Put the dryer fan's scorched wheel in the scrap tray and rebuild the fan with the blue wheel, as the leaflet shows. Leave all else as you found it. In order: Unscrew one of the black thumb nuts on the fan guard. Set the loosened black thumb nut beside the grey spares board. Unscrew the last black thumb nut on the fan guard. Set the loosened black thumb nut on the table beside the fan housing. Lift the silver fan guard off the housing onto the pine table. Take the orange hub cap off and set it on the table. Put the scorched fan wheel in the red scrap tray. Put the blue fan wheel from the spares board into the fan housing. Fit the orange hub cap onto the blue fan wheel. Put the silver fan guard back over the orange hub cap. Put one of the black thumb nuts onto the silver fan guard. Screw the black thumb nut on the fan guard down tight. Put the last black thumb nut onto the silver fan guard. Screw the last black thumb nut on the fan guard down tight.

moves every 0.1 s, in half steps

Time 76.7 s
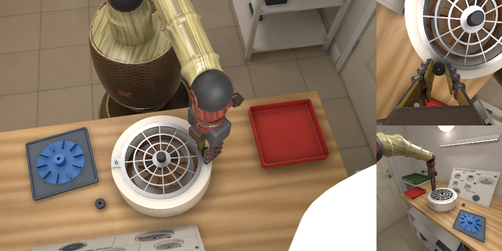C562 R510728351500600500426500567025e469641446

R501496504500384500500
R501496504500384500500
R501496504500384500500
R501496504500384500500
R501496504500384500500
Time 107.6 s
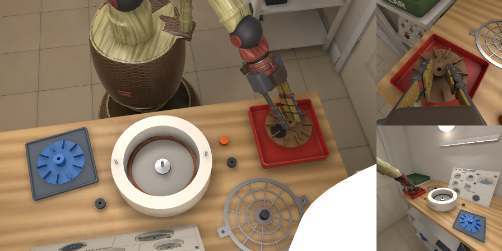C562 R568738379549573452430500429028e470635476

R501514498
R500528494
R500534492
R500534494
R499528498
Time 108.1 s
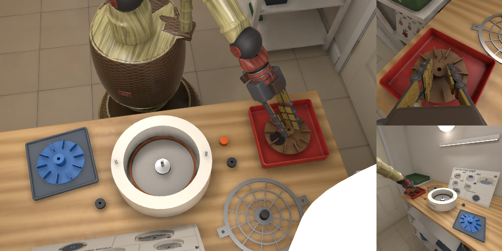C562 R569746377549573452430500429028e473637472

R498516501
R497508503
hold
hold
R499498502500502500512
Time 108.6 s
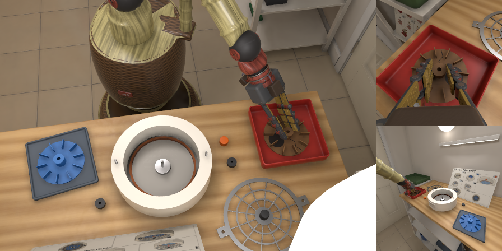C562 R569748377549573452430500429028e474638471

hold
hold
hold
hold
hold
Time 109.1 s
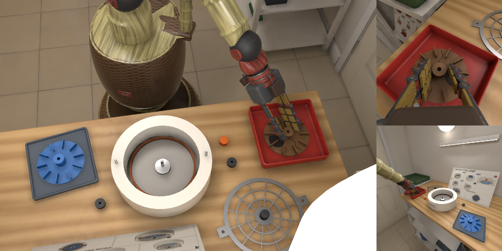C562 R569749377548573452429500429040e475638471

hold
hold
hold
R498488501
R498476501
R498456501
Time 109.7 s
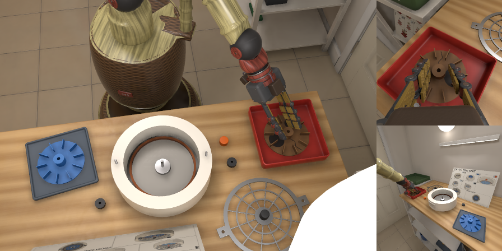C562 R569746377548573452429500429040e474638472

R496442505
R484440510
R466452521
R440466532502504501500
R419480540502506501500
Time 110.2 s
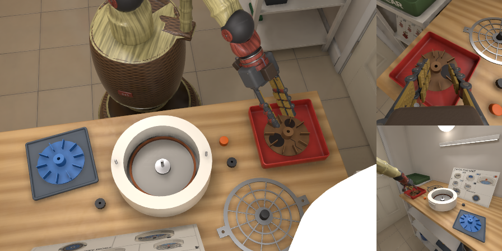C562 R560735382547573451428500431040e465633479

R405492544500506500500
R399498544499508502500
R395502541501510502500
R395502537501512502500
R394502531501512502500
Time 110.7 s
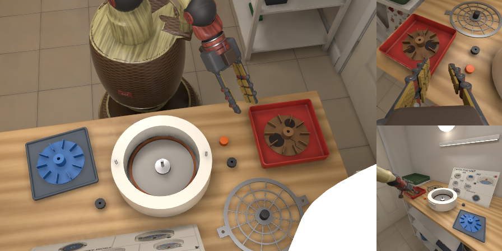C562 R534735392543573447423500436040e449630495

R396502527501514502500
R395502522501516502500
R394502518501518502500
R394500512502520501500
R393500507502520501500
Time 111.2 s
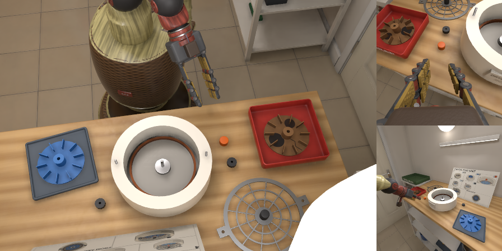C562 R508736397535574443414501448040e438631512

R394500503501522502500
R394500499501524502500
R394500493501526502500
R393502488501526502500
R394502484501528502500
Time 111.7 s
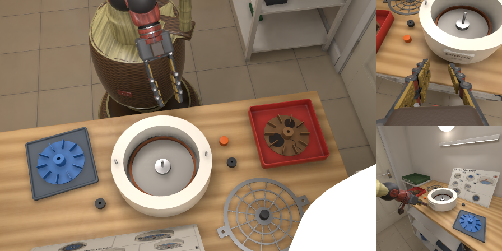C562 R483737396523575437406501467040e437633524

R393502480501528502500
R392500476501528502500
R394500472501528502500
R393502467501530502500
R392502463501530502500
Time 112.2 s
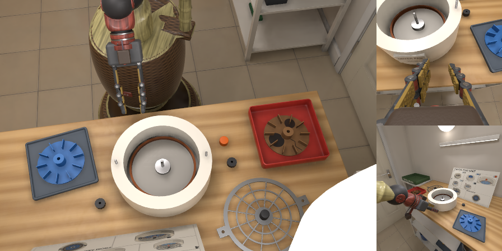C562 R457738389507576435400501490040e444633524

R393500459499528502500
R394500455499526502500
R395502453501526502500
R395502447501524502500
R397500441499522502500
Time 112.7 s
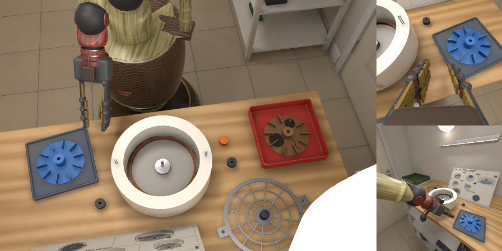C562 R432739376493577436401501511040e448630510

R399500440499520502500
R405500442499518502500
R416500445499516502500
R438498458499512502500
R460498475499508502500
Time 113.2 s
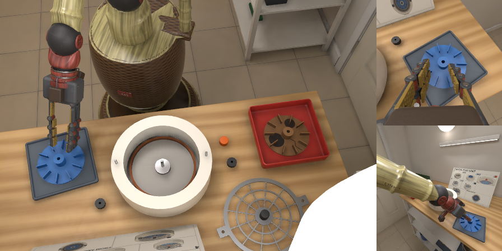C562 R413739363485577438403500524040e445630492

R478496489
hold
hold
hold
R496504499498500499500
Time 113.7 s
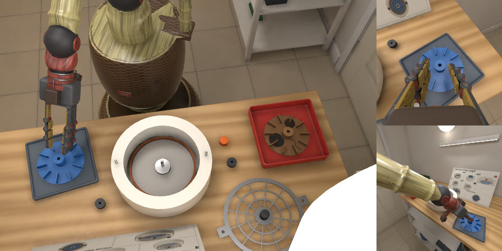C562 R411739362484577438403500525040e444630490

R493512496
R491520489
R490526484
R492528485
R494522486
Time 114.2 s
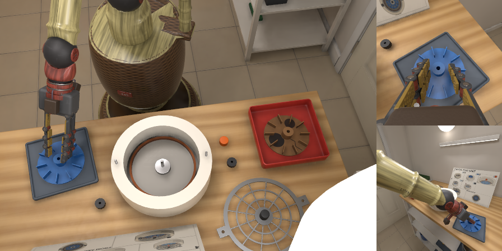C562 R410746358484577438403500525040e443632484

R497516491
R497510495499498502480
R498502499499500502500
R498498501498502499500
hold
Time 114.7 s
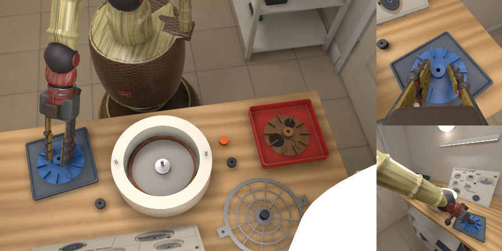C562 R409748356483576437403500525034e442632480

hold
hold
hold
hold
R499486502
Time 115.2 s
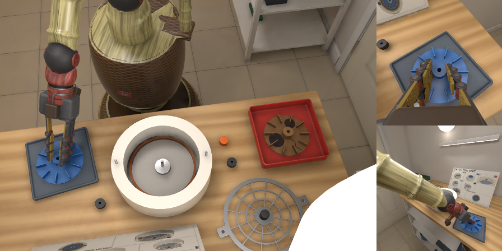C562 R409748357484576437403500525029e442632480

R499472502
R499448502
R499430502
R499414502
R499412502
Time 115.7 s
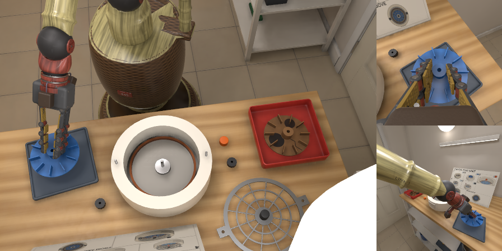C562 R409732357483576437403500525029e444630487

R500412500
R504418499
R521430500500496500500
R542448498500492500500
R568468496500486500500
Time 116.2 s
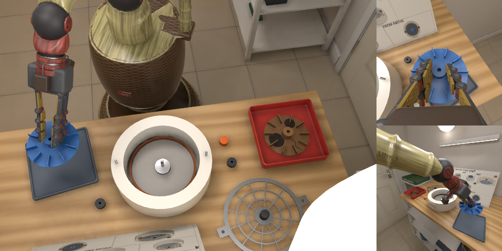C562 R416716356485576437402499522029e446628495

R590486492501480498500
R605498492499478498500
R609502492499478498500
R611502492500476500500
R611502492501476498500
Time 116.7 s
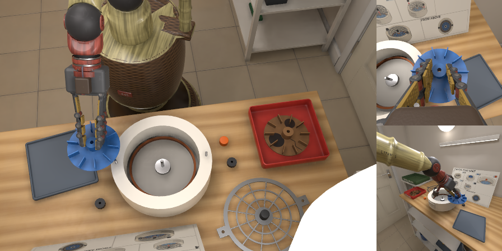C562 R443716353497577436400499503029e446627496

R613502493499476498500
R613502493499476498500
R613504493501476498500
R609506493501478498500
R594512493499482498500
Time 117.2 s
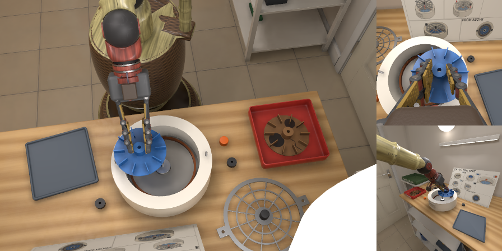C562 R471717351509577436401499484029e448628492

R576520496499484498500
R551534499
R527542500499494498500
R510538503
R499524504
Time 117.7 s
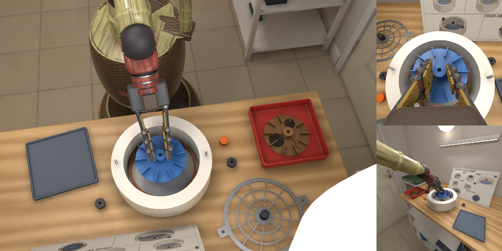C562 R481727350514576437402500478029e449629486

R497508503
hold
hold
hold
R499498502
R499500502
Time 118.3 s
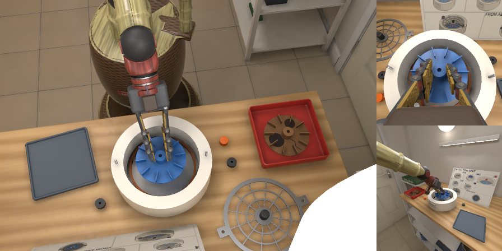C562 R481728350515576437402500478029e450629485

R501504502
R501506504
R501508504
R499506502
R499508502
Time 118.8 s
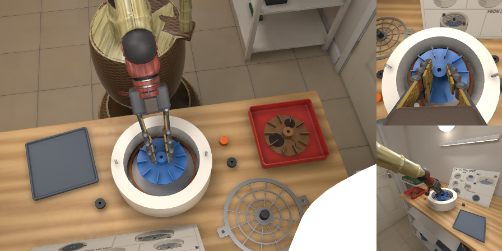C562 R481730350515576437402500478029e450630484

R499508502
R499508504
R497508503
R497508503
R499508502
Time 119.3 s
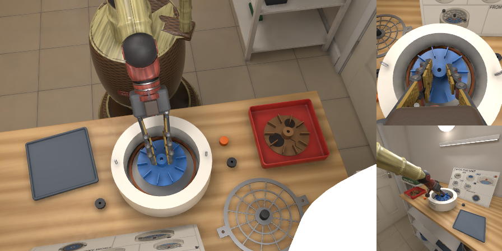C562 R481733350515576437402500478029e450630483

R499506502
R499508502
R497508503
R497508503
R499508504
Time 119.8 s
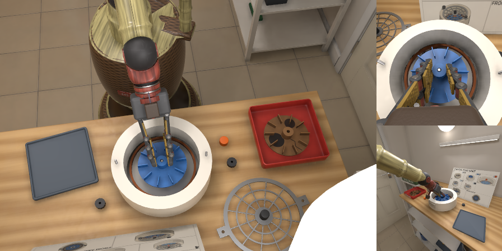C562 R481736350515576437402500478029e450631481

R499508502
R499508502
R498506501
R499506504
hold
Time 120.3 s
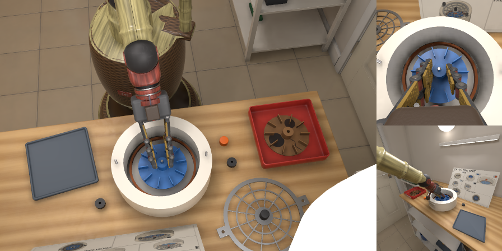C562 R481739350515576437402500478029e451631480

R499500504
hold
hold
R499500502502500501511
hold
hold
